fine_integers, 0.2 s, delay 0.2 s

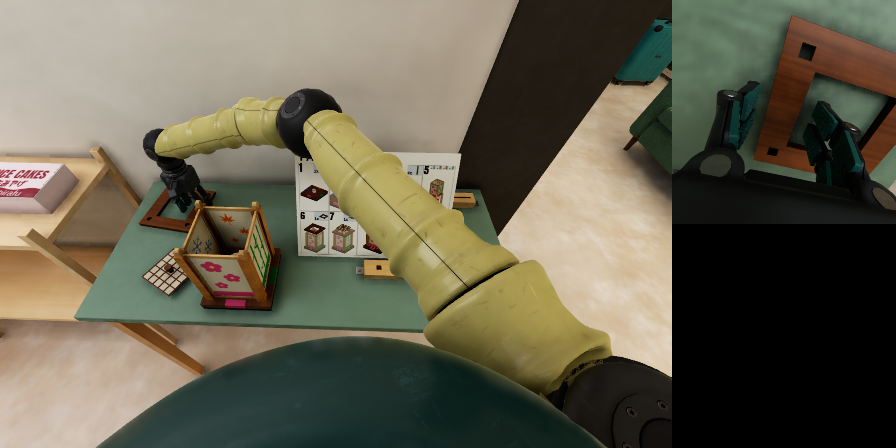R 855 252 31, 0 0 -100, 43 90 -1, 62. Base. Head -15 52. Camera 123 -19 742, 60 -16 -78, -25 -97 0
85450,25241,3066,-6959,-30612,81,6199,0,0,0,-2572,9014

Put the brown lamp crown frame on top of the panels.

85354,25254,2019,-6960,-30655,88,6200,-1,8,-1,-2569,9013
